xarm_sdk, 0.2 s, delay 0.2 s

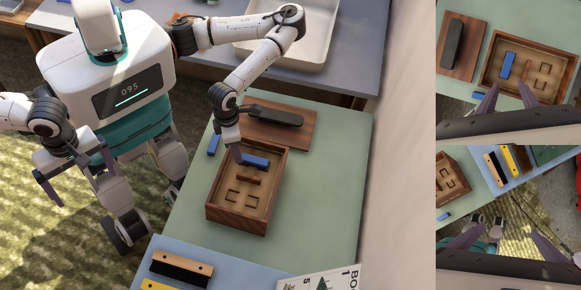R 299 -222 337, 0 0 -100, 0 -100 0, 128. L 343 213 143, 9 14 -99, 86 -51 1, 52. Base. Camera 890 -256 1190, -47 34 -81, 60 80 -2
right.set_servo_cartesian([299.5, -221.6, 337.2, 180.0, 0.0, 0.0])
right.set_gripper_position(850)
left.set_servo_cartesian([342.9, 213.4, 143.0, 179.5, -9.9, 59.7])
left.set_gripper_position(344)
base.move(0.0, 0.0, 0.0)

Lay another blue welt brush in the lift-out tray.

right.set_servo_cartesian([299.7, -221.5, 337.4, 180.0, 0.0, 0.0])
left.set_servo_cartesian([297.6, 195.5, 146.0, 179.8, -19.7, 86.9])
base.move(-0.1, 0.0, 0.0)
